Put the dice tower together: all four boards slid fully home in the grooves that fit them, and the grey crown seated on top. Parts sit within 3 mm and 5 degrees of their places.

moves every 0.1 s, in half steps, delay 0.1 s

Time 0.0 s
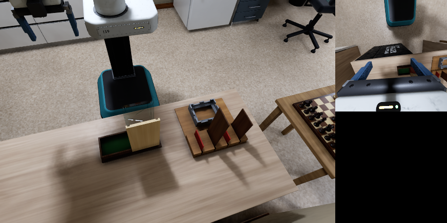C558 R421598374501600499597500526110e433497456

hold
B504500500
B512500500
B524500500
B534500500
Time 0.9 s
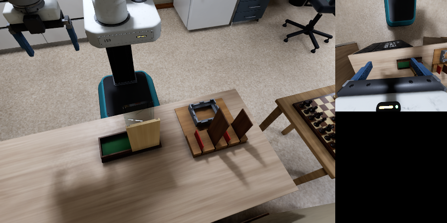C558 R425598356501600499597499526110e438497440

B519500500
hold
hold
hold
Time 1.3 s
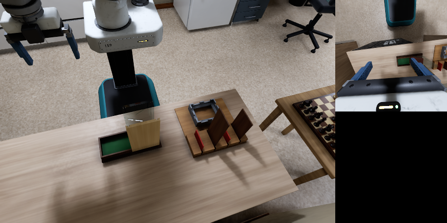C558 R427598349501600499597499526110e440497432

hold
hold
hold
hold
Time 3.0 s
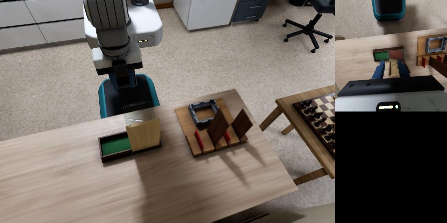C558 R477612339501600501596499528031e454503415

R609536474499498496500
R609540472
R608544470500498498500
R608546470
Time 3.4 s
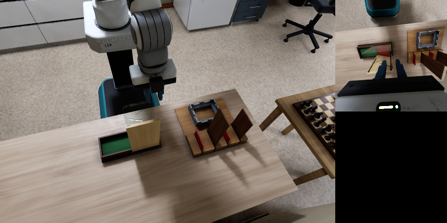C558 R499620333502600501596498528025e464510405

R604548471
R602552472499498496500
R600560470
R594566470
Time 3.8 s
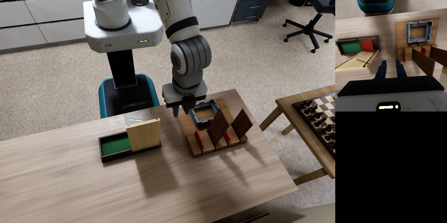C558 R520630328503600501596496529025e477520396

R582574474
R567576478
R544566485500500498500
R523550493
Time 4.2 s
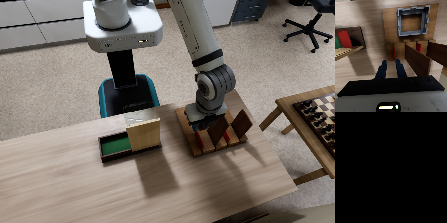C558 R536644323504600501595496530025e488534388

R508526498
hold
hold
hold
hold
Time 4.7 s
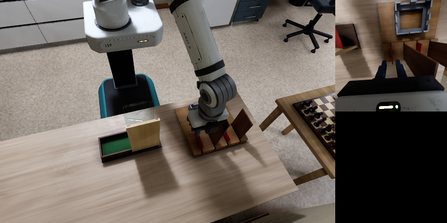C558 R537649323504600501595496530025e491539386

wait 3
R500516502501500498500
R501532504503500495500
R501550504
R503556503
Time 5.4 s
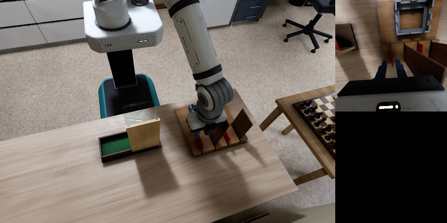C558 R538654323506600502595493530025e491541385

R505556503
R504548501
R502528500
hold
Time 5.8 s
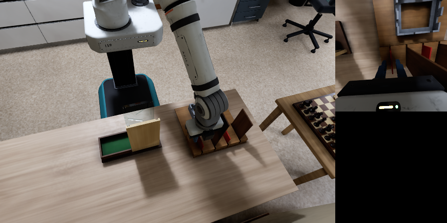C558 R538664323506600502595493529025e493547382

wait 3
R500500500500500500493
hold
hold
R500498500500500500493
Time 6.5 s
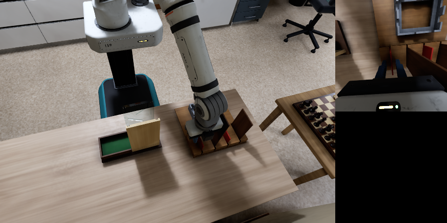C558 R538664323506600502595493529021e494548381

hold
R500498500500500500495
R499500502
R499500502500500500497
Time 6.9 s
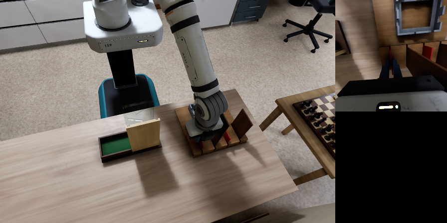C558 R538664323506600502595493529008e494548382

hold
R500500500500500500497
hold
hold
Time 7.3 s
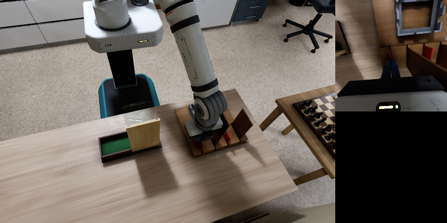C558 R538664323506600502595493529003e493547382

R500488500500500500504
R498466499
R495440497497500505500
R491420498495498512500
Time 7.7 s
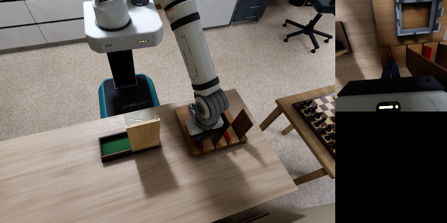C558 R538661323506600502595494529003e493546382

R490416500491498521500
R488416501488498529504
R486420501486498534500
R484424504486498536500
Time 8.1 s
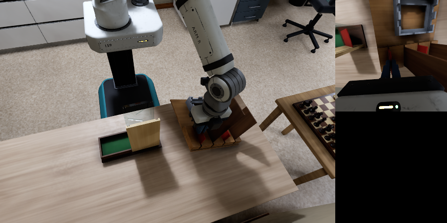C558 R536645323489599495595512530005e493539388

R483426508486498536500
R482426512486498536504
R479426517486500538500
R476428520486500538500
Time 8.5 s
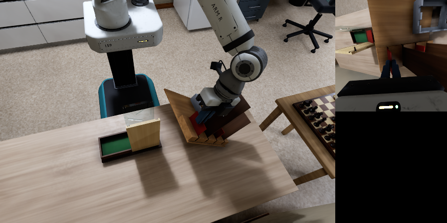C558 R532631325465592485588538529006e497535394

R472436527486500536500
R467442535486498536500
R458456541488498538500
R450474541488500538500
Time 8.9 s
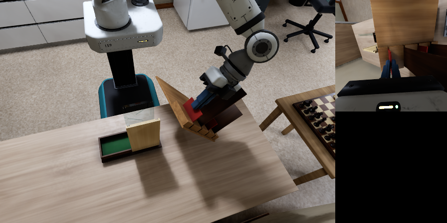C558 R526619330443579476575562524004e499531401

R442496532488500536504
R439514521489500533500
R447524509493500524500
R459524500497500513500
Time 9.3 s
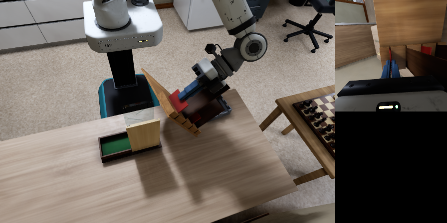C558 R514619336426561470558579518003e501530404

R474514496
R487504499
hold
hold
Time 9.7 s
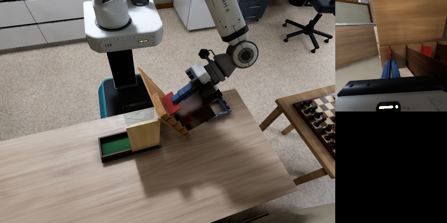C558 R511622335424558469555581517003e501531402

R494502501
hold
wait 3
R503498503
R514494505
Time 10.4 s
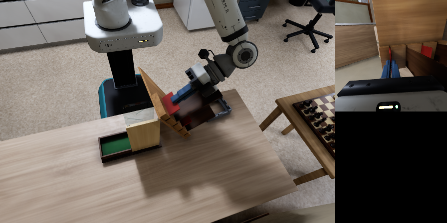C558 R511622335424558469555582517003e501531402

R529490508501500498500
R541488507
R544492496503502497500
R545496483505502495500
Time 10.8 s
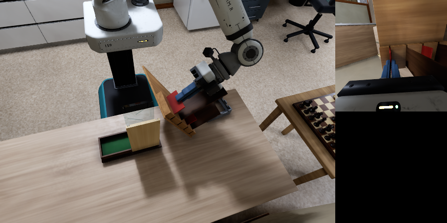C558 R515621336425559470556581517003e503532403

R542500468504502493500
R535502459503502493500
R528502452503502495500
R523502451503502495500
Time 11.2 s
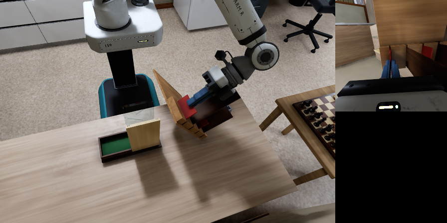C558 R524621331427563473560578519003e506538400

R518500455503502495500
R514500462
R510500471501500498500
R506500480
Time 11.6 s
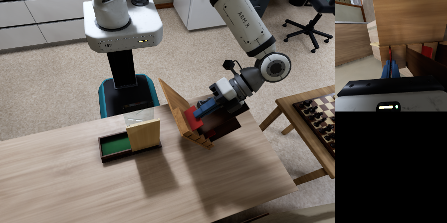C558 R528622322429565475563576519003e507546394

R502498491502500500500
hold
hold
hold
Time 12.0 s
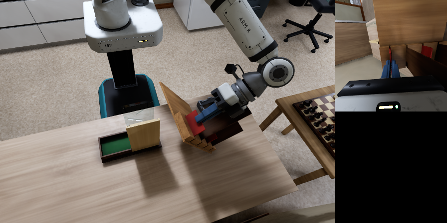C558 R528623319429566476563575520003e508549393

hold
R500496500
R500494500
hold
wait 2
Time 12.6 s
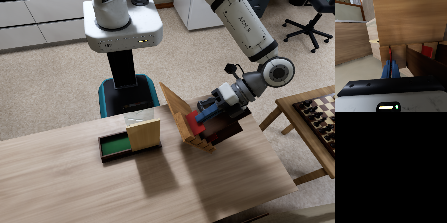C558 R528622319429566475563575520003e508549393

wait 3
B503500500
B511500500
B521500500
B530500500
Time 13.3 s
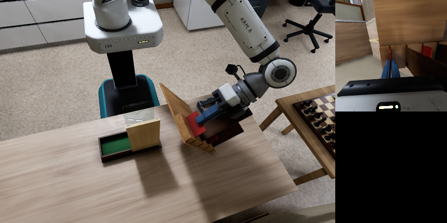C558 R529622316429566475563575520003e508549391

B536500500
B539500500
B538500500
B533500500
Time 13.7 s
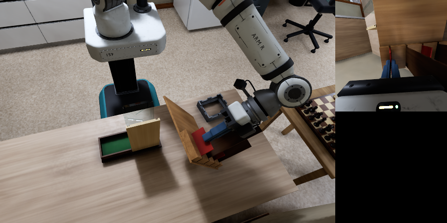C558 R533622302429566475563575520003e512549378

B525500500
B514500500
hold
hold
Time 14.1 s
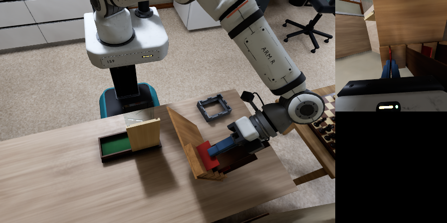C558 R535622294429566476563575520003e514549369

hold
hold
hold
hold
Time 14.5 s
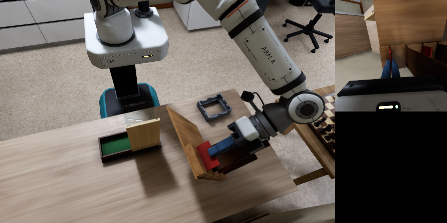C558 R535622294429566475563575520003e514549368

hold
R502500500501500498500
R505504497504502493500
R507508494507502486500
R508512492508502482500
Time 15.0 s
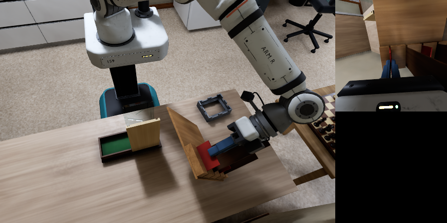C558 R535623294430568476565574520003e514549368

R507516494508500480500
R507520494509502479500
R503522495509502479500
R501524496509502477500
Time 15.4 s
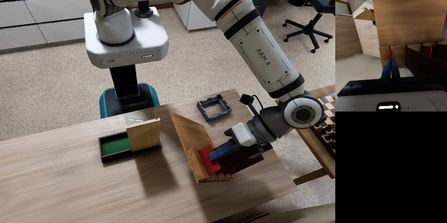C558 R537626292440577481574563523003e512548366

R500524498509500475500
R498526499509500475500
R496528499509500477500
R496528499509500477500
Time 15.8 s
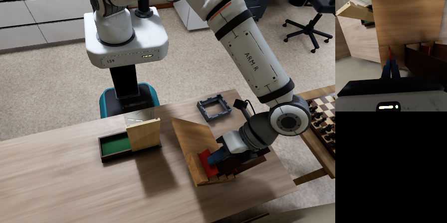C558 R537632291453587486583549526004e508546364

R494530499509500477500
R494532499509500475500
R492536500509502475500
R492536500507502476500
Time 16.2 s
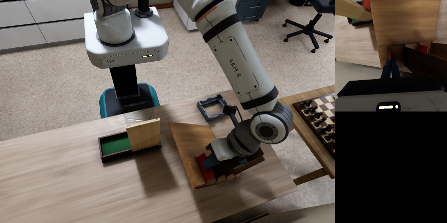C558 R536639291466594491589535529004e504544362

R491536498507502476500
R491536498507500476500
R491536498507500478500
R494532499506500480500
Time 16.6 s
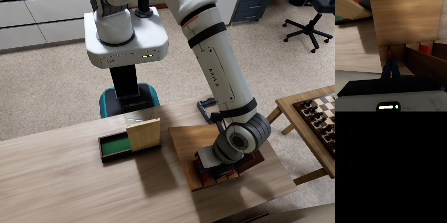C558 R534647290482598496594518529004e499543359

R494524499505500485500
R496516499504500489500
hold
R500500502501502496500
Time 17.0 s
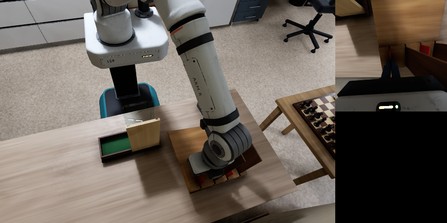C558 R533653290493600499595507530003e496544357

R500496502
hold
hold
hold
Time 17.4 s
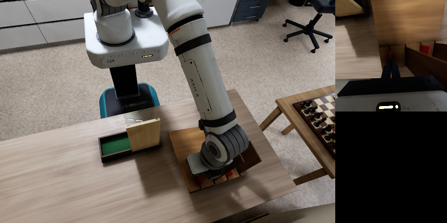C558 R533653290494600500595506530003e495544356

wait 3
R496504501501500496500
R492510500502500491500
R490516500504500489500
R489518498504500489500
R489520498504500489500
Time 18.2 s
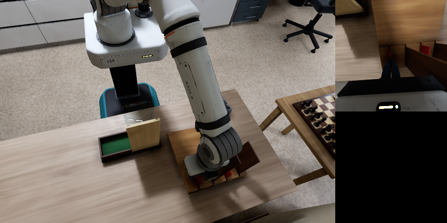C558 R532655290498600501595501530003e494544355

R489520498504500489500
R492516500504500489500
R494512499502500491500
R496510499503500493500
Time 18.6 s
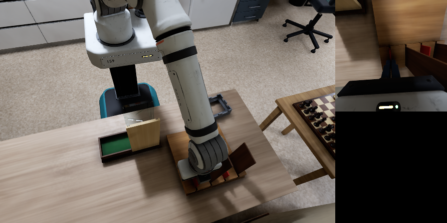C558 R530660289505600503595494530003e491545353

R498510500503500493500
R496510501503500493500
R496508501
hold
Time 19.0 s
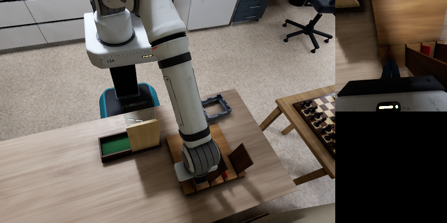C558 R529662289510599505595489529003e490547352

R500500500499500504500
R500498500498500509500
R500498500496500511500
R500498502496500509500
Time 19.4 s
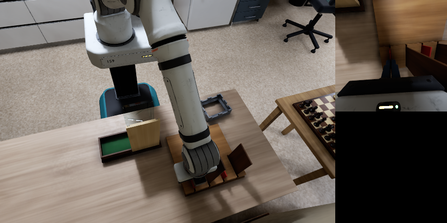C558 R529663289507600504595492529003e491547352

R502500501496500507500
hold
hold
hold
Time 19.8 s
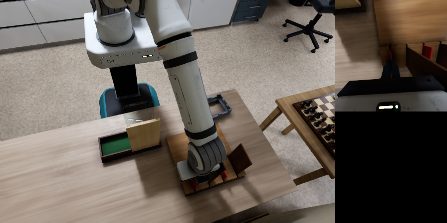C558 R529663289502600502596497530003e492547352

hold
R500500500500500502500
hold
hold
R500498500
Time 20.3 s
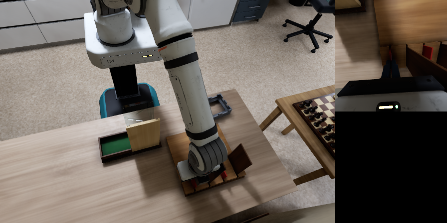C558 R529663289502600502596498530003e493548352

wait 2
R500486500
R498474500
R498468500
R498474500
